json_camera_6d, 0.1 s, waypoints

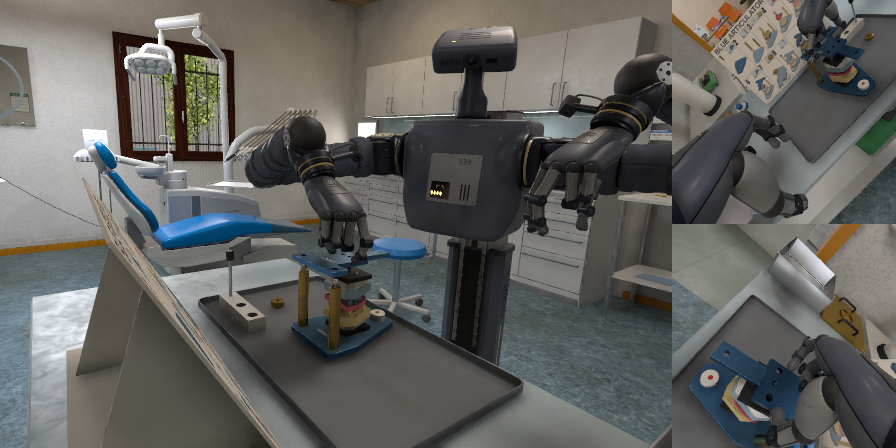R 12 58 674, -3 98 20, 57 18 -80, 32, tips 15 15 110, 16 78 110, 6 45 63, -10 43 56, -22 42 51. L 316 -2 578, -3 98 20, 93 -4 36, 68, tips 15 -5 125, 24 -88 125, 6 -88 126, -10 -40 66, -22 -39 59. Camera 330, 3 -98 -20
{"right": {"position": [0.012, 0.058, 0.674], "rotation": [0.820, -0.090, 0.565, 0.572, 0.183, -0.800], "gripper": 0.032, "thumb": [0.015, 0.015, 0.110], "index": [0.016, 0.078, 0.110], "middle": [0.006, 0.045, 0.063], "ring": [-0.010, 0.043, 0.056], "little": [-0.022, 0.042, 0.051]}, "left": {"position": [0.316, -0.002, 0.578], "rotation": [-0.357, -0.195, 0.914, 0.934, -0.044, 0.355], "gripper": 0.068, "thumb": [0.015, -0.005, 0.125], "index": [0.024, -0.088, 0.125], "middle": [0.006, -0.088, 0.126], "ring": [-0.010, -0.040, 0.066], "little": [-0.022, -0.039, 0.059]}}

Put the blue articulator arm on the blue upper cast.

{"right": {"position": [0.012, 0.069, 0.675], "rotation": [0.818, -0.084, 0.569, 0.574, 0.179, -0.799], "gripper": 0.016, "thumb": [0.017, 0.027, 0.107], "index": [0.017, 0.067, 0.107], "middle": [0.006, 0.045, 0.063], "ring": [-0.011, 0.043, 0.056], "little": [-0.021, 0.041, 0.051]}, "left": {"position": [0.315, -0.002, 0.578], "rotation": [-0.364, -0.200, 0.910, 0.931, -0.044, 0.363], "gripper": 0.068, "thumb": [0.015, -0.005, 0.125], "index": [0.024, -0.088, 0.125], "middle": [0.006, -0.089, 0.126], "ring": [-0.010, -0.040, 0.066], "little": [-0.021, -0.039, 0.059]}}
